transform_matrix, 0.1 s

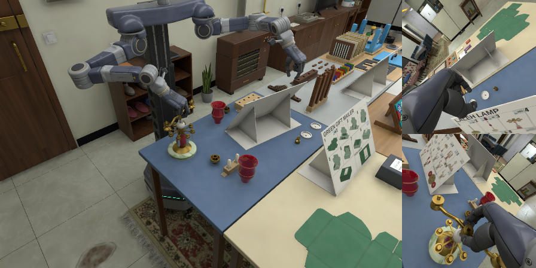R 389 -169 228, -8 9 -99, 77 64 0, 19, tips 15 29 124, 24 62 125, 7 64 125, -10 43 55, -22 42 51. L 579 359 350, 0 5 -100, -99 -15 -1, 12, tips 15 -28 124, 15 -66 125, 6 -43 74, -10 -40 66, -21 -39 60. Base. Camera 1275 -665 917, -64 45 -63, 57 82 0
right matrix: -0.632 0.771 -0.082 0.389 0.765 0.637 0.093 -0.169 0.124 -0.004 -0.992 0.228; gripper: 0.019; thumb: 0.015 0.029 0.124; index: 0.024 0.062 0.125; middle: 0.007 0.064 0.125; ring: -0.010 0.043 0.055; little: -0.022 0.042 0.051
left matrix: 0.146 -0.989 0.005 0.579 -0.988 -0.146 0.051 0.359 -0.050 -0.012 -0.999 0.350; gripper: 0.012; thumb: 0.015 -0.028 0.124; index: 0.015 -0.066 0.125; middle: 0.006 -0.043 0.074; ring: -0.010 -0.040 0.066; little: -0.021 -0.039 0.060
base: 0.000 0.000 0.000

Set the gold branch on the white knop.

right matrix: -0.632 0.771 -0.081 0.390 0.765 0.637 0.094 -0.169 0.124 -0.002 -0.992 0.224; gripper: 0.005; thumb: 0.017 0.052 0.116; index: 0.022 0.050 0.121; middle: 0.006 0.052 0.120; ring: -0.010 0.042 0.056; little: -0.022 0.041 0.051
left matrix: 0.146 -0.989 0.004 0.579 -0.988 -0.146 0.049 0.359 -0.048 -0.011 -0.999 0.350; gripper: 0.013; thumb: 0.016 -0.027 0.124; index: 0.016 -0.066 0.125; middle: 0.006 -0.044 0.074; little: -0.022 -0.039 0.059
